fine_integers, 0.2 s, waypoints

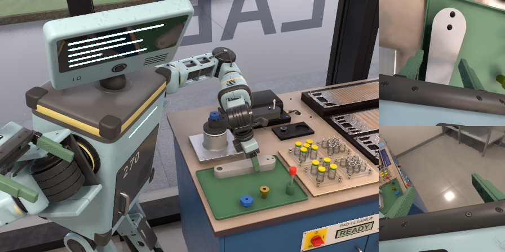R 136 -365 449, 90 10 -42, 13 -99 4, 110. L 373 309 37, 23 15 -96, 56 -83 0, 69. Base. Camera 579 -755 860, -33 79 -52, 93 35 -5
13564,-36467,44907,-26099,-2012,-16660,11000,37334,30879,3734,-29032,-8891,-4046,6933,0,0,0

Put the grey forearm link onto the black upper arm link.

13560,-36480,44917,-26088,-2010,-16695,11000,37408,30947,3134,-29031,-8895,-4047,6934,0,-1,2
